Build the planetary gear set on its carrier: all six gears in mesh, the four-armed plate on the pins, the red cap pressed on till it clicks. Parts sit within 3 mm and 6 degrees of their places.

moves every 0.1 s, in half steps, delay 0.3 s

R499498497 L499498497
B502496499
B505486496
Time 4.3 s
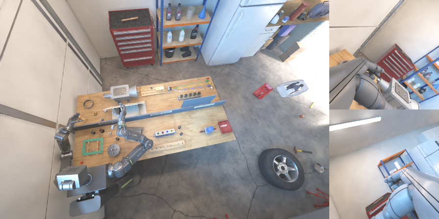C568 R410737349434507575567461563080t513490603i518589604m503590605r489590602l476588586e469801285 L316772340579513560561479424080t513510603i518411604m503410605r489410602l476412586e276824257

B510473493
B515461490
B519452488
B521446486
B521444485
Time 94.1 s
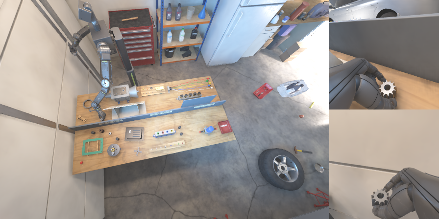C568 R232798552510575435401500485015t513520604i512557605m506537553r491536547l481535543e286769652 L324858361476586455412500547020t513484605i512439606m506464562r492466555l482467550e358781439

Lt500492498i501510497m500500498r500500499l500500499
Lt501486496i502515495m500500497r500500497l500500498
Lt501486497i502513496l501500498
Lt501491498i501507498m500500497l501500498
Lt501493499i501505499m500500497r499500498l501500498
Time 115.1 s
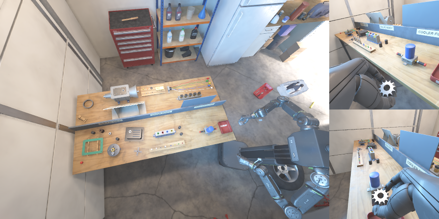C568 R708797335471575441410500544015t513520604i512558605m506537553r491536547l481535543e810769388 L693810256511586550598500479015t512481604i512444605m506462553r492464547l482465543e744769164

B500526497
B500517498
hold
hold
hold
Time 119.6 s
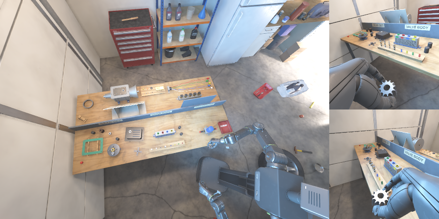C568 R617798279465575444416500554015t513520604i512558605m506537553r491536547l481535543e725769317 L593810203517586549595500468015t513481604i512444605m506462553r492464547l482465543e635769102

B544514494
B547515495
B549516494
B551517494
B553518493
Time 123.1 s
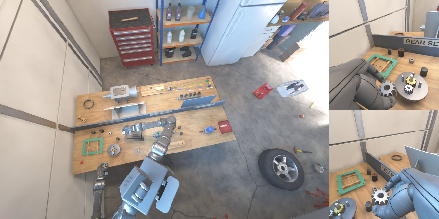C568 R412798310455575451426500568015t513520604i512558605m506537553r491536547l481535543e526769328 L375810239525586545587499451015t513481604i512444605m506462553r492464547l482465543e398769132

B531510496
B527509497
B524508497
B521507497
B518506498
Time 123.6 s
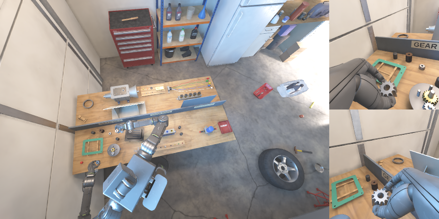C568 R394798315455575452428500569015t513520604i512558605m506537553r491536547l481535543e508769331 L356810245526586544587499450015t513481604i512444605m506462553r492464547l482465543e377769137

B515505498
B512504499
B508503499
B505501499
hold
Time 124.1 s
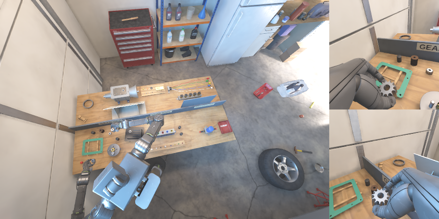C568 R384798317454575452428500570015t513520604i512558605m506537553r491536547l481535543e497769333 L346810247527586544586500449015t513481604i512444605m506462553r492464547l482465543e365769140

hold
hold
hold
hold
hold
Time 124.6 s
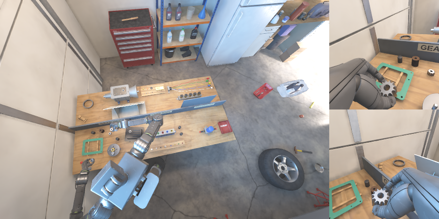C568 R383798318454575452428500570015t513520604i512558605m506537553r491536547l481535543e495769333 L344810248527586544586500449015t513481604i512444605m506462553r492464547l482465543e362769141

R503504499e500506500 L501504498e500506500
R503518499e500522500 L503518499e500520500
R503538499e498538499 L503538499e500538500
R503554499e499552497 L503554499e501552503
R501560498e499558497 L503560499e502556501
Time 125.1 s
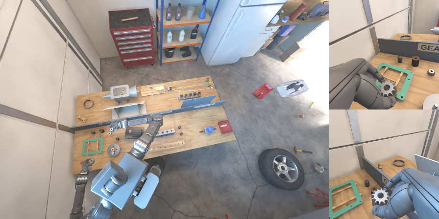C568 R383798318454575452428500570015t513520604i512558605m506537553r491536547l481535543e495769333 L344811248527586544586500449015t513481604i512444605m506462553r492464547l482465543e362769141

R503558499e499558497 L503558499e502556501
R503550499e499552502 L503550499e498552499
R503532499e498542506 L503532499e496542499
hold
hold
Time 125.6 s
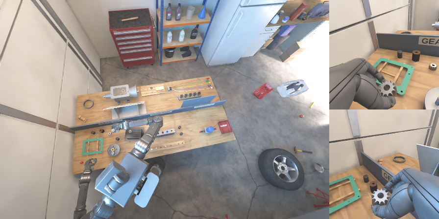C568 R383809318454575452428500570015t513520604i512558605m506537553r491536547l481535543e495779333 L344822248527586544586500449015t513481604i512444605m506462553r492464547l482465543e362779141

L501500498
hold
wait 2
L513500512500510500500
L527500527500520500500
L543500545500530500500
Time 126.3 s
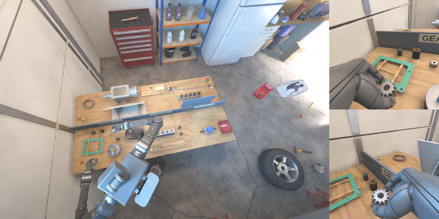C568 R383812318454575452428500570015t513520604i512558605m506537553r491536547l481535543e495784333 L344825248527586544586500449015t513481604i512444605m506462553r492464547l482465543e362784141

L552502556500538500500
L556502561500544500500
L558504564500546500500
L560504564502546501500
L560506564502544501500
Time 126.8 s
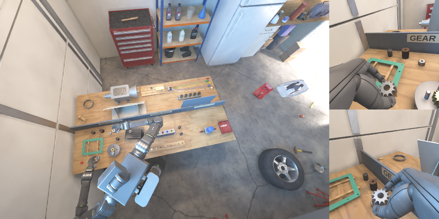C568 R383813318454575453428500570015t513520604i512558605m506537553r491536547l481535543e495784333 L350826254533586540578499437015t513481604i512444605m506462553r492464547l482465543e360786146

L555510559500540500500
Rt500514496 L547518550500536500500
L532532533500524500500
L516544515
L508538502
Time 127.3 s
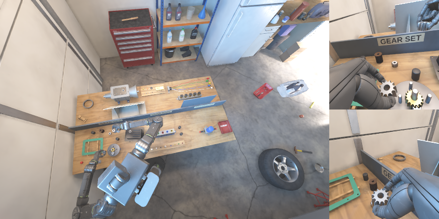C568 R383813318454575453428500570015t513520604i512558605m506537553r491536547l481535543e495784333 L362827267543586527554500416015t513481604i512444605m506462553r492464547l482465543e355789160

hold
L501508496
Le496494501
hold
L501498498
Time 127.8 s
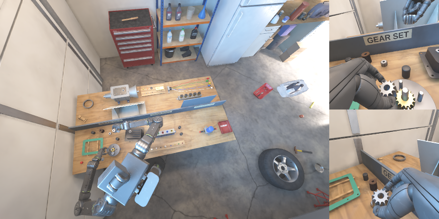C568 R383813318454575452428500570015t512520604i512558605m506537553r491536547l481535543e495784333 L366834272546586522544499410015t513481604i512444605m506462553r492464547l482465543e356791166

hold
hold
hold
hold
L501502498500504500500
L498506499
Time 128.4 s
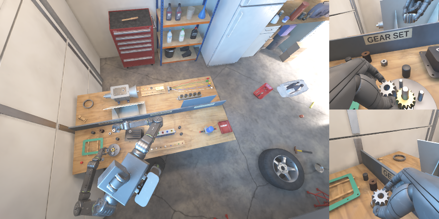C568 R383813318454575452428500570015t512520604i512558605m506537553r491536547l481535543e495784333 L366835272546586522545499411015t513481604i512444605m506462553r492464547l482465543e355791166

L498510499500504500500
L499512497
Rt502515496 L501514496
L501514496
L503514497
L501512498
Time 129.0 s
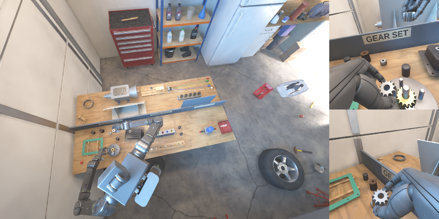C568 R383813318454575452428500570015t512520604i512558605m506537553r491536547l481535543e495784333 L366836272547586521543499410015t513481604i512444605m506462553r492464547l482465543e355791166

L501512498
L501512498
L503514499
L503512499
L501512498
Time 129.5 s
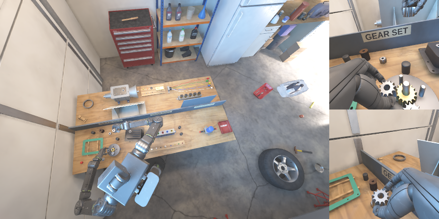C568 R383813318454575452428500570015t512520604i512558605m506537553r491536547l481535543e495784333 L366839272547586521543499410015t513481604i512444605m506462553r492464547l482465543e356792166

L501512498
L501514498
L501514498
L501514498
L501514498
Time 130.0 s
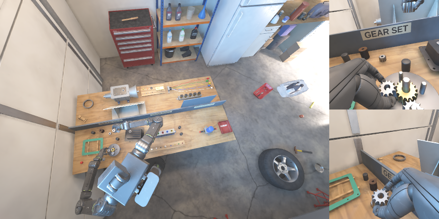C568 R383813318454575452428500570015t512520604i512558605m506537553r491536547l481535543e495784333 L366842272547586521543499410015t513481604i512444605m506462553r492464547l482465543e356793167

L501514498
L501512498
hold
L501504496
hold
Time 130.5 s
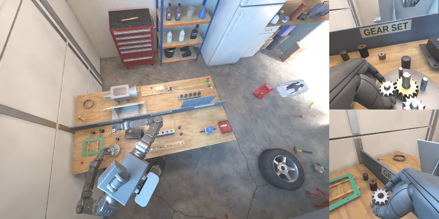C568 R383813318454575452428500570015t512520604i512558605m506537553r491536547l481535543e495784333 L366846272547586521543499410015t513481604i512444605m506462553r492464547l482465543e357794167

Rt503515496
hold
hold
Lt500493499i501507499
L501500498t499500500i500501500
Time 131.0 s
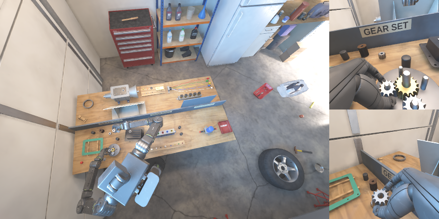C568 R383813318454575452428500570015t513520604i512558605m506537553r491536547l481535543e495784333 L366846272547586522543500410015t513481604i512444605m506462553r492464547l482465543e357794167

Lt500501500i500499500
Lt500501500i500499500
Lt500502500i500498500
Lt500502500i500497500
Rt500514496 Lt500504500i500496500
Lt500503500
Lt499500500i500497500m500501504r500501504l500500502
R500500487500494500500 L503486499m500500505r500501503l500502504
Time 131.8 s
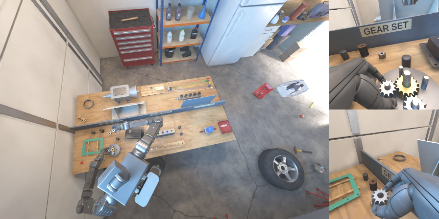C568 R383813318454575452428500570015t514520604i512558605m506537553r491536547l481535543e495784333 L366847272547586521543499410020t513485604i512441606m506462553r492464547l482465543e357794167

R494502471500486500500 L503462499m500500506r500502506l500501503
R488506450500476500500 L498440493502498501500t500504500i500495500m500500505r500501504l501502504
R481512433500466500500 L492430485503492499500i500495500m500500504r500501504l501501503
R478518422500460500500 L482430469503482497500m500501503
R477522418500456500500 L470436453503472497500r500500502
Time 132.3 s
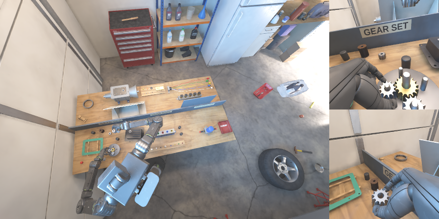C568 R383813316455575451426500568015t513520604i512558605m506537553r491536547l481535543e494784334 L366844272547586521543499410023t512486604i512437606m506463557r492465551l482466546e357794167

R476524415500456500500 L461442438506464495500l500500501
R476526415499454502500 L453448429506460495500
R477530418499454502500 L450454424508456496500
R479536420500454500500 L448458423508456496500
R480542429500458500500 L448460423506456495500
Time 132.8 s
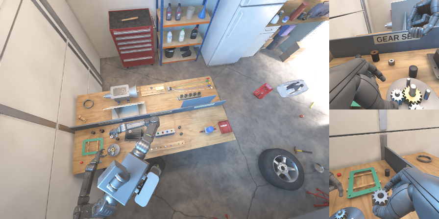C568 R378817301471575441411501545015t513520604i512558605m506537553r491536547l481535543e486789334 L361831266544585529555500416029t513490604i512432606m506464562r492466555l482467549e357789158

R485550441500462500500 L448462423506456495500
R489556461500470500500 L448464423506456495500e523454432
R496560480 L448466423506456495500
R500552492 L448466423505458497500
R501532496 L450468424505458497500
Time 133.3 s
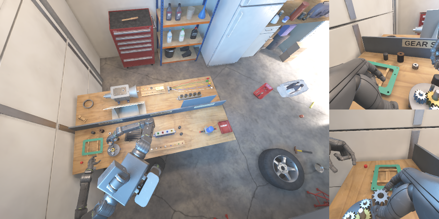C568 R374825285490575434401501515015t513520604i512558605m506537553r491536547l481535543e474795332 L349822250535582546578501438029t513490604i512432606m506464562r492466556l482467550e362783140

R503514499 L454470431505462497500
L459476441505466497500
L471482458505476497500
L484490476
L495494490500494500500
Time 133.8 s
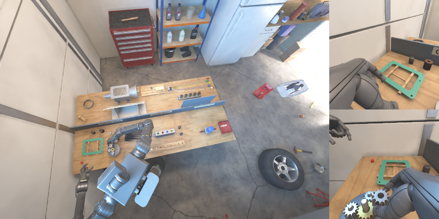C568 R373835282495575434400501508015t513520604i512558605m506537553r491536547l481535543e471798329 L338815235521579558594501465029t513490604i512432606m506464562r492466556l482467550e367772128

hold
hold
hold
hold
hold
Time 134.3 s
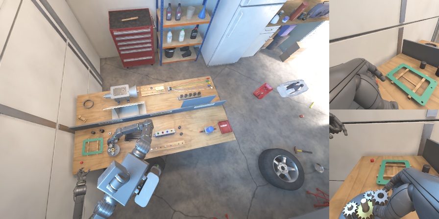C568 R373835283495575434400501508015t513520604i512558605m506537553r491536547l481535543e471798329 L334813230516577561597500475029t513490604i512432606m506464562r492466556l482467550e368768125

hold
hold
L504500499
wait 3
L502498501
R502504501
R504508501
R504510501
R504512501
R502512501
R502512501
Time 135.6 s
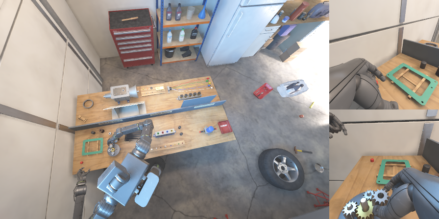C568 R373835283495575434400501508015t513520604i512558605m506537553r491536547l481535543e471798329 L334813230515578561597500475029t513490604i512432606m506464562r492466556l482467550e368768125

R502512501
R503512499
R503512499
R503512499
R503512499
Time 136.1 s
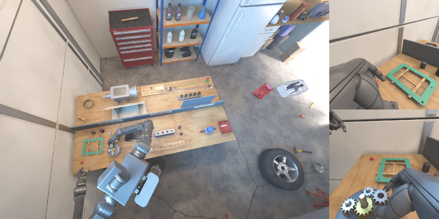C568 R374838283495575434400501508015t513520604i512558605m506537553r491536547l481535543e471799329 L334813230515578561597500475029t513490604i512432606m506464562r492466556l482467550e368768125

R503512499
R502512501
R502512501
R502512501
R504514501
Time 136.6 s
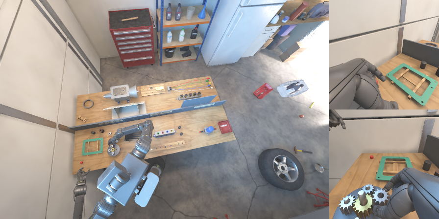C568 R373841283495575434400501508014t513520604i512558605m506537553r491536547l481535543e471799328 L334813230515578561597500475029t513490604i512432606m506464562r492466556l482467550e368768125

R504514501
R504514501
R502514501t501512498i502487497
R502512501t501514497i502485496
R502512501t501512498i501487497
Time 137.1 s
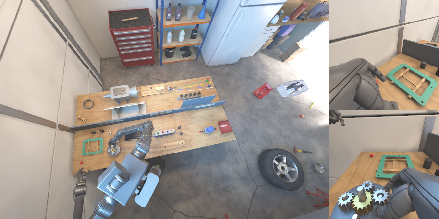C568 R373844283495575434400501508015t513520604i513558605m506537553r491536547l481535543e471800327 L334813230515578561597500475029t513490604i512432606m506464562r492466556l482467550e368768125

R502512501t501507499i501492498
Rt501506499i501494499
Rm500500501r500500501l501500501
R504504499t500508498i501492498
R503498499t500510498i501490498
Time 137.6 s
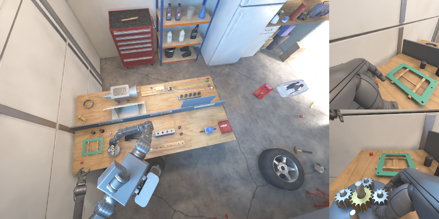C568 R373847283495575434400501508015t513519604i512558605m506537553r491536547l481535543e471801326 L334813230515578561597500475029t513490604i512432606m506464562r492466556l482467550e368768125

Rm500500499r500500499l500500499
Rt499509498
hold
hold
hold
Rt500505499i500495499
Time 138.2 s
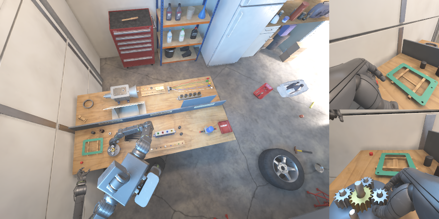C568 R373847283495575434400501508015t514520604i513558605m506537553r491536547l482535543e471801326 L334813230515578561597500475029t513490604i512432606m506464562r492466556l482467550e368769125

R503498499t501500500i500499500
Rt500499500i500501500
Rt500498500i500502500
Rt500498500i500502500
R502498501t500497500i500503500
hold
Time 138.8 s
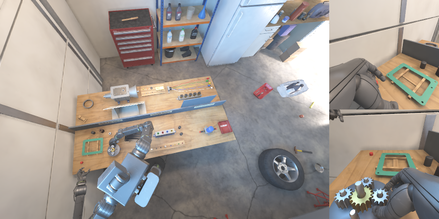C568 R373847283495575434400501508018t513518604i512560606m506537553r491536547l482535543e471801326 L334813230515578561597500475029t513490604i512432606m506464562r492466556l482467550e368768125

Ri500503500m500500501r500500501l500500501
Rm500499505r500500503l500500502
Ri500501500m500500505r500499503l500499503
Rt499500500m500500505r500498505l501498505
Rm500500505r500499503l500499503
Rr500500503l500500502
Rm500500503r500500502l500500501
